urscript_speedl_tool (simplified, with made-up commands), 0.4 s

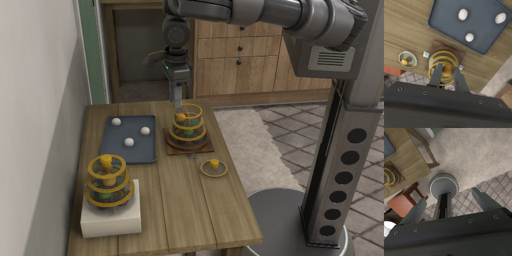R 115 353 1356, 0 100 0, 9 0 100, 110. L -35 544 969, -1 100 1, -31 -1 95, 27. Base. Camera 687, 1 55 84, 100 -2 0

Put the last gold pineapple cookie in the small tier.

right: speedl(in_tool([0.000, 0.000, 0.000, 0.00, 0.00, 0.00]), a=5)
right: rq_move(0)
left: speedl(in_tool([-0.096, -0.016, 0.033, 0.01, 0.01, 0.29]), a=5)
left: rq_move(196)
set_base([0.000, 0.000, 0.000])
